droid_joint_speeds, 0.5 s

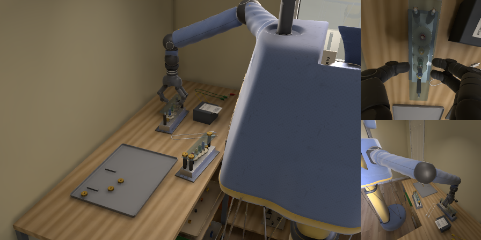R joints 94 68 -120 81 -64 5 -77, 693 -721 121, -1 0 -100, -100 -1 1, 46, tips 0 -36 159, 15 33 161, -15 33 161. Torso joints 849. Base. Camera -69 1045 1127, 32 -80 -50, -93 -38 1

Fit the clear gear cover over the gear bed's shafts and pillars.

[-0.04, -0.01, -0.01, -0.02, 0.04, 0.00, 0.00, 0.79, 0.000, 0.000, 0.000, 0.000, 0.000, 0.000, 0.000, 0.000, 0.000, 0.000, 0.000, 0.000, 0.000]
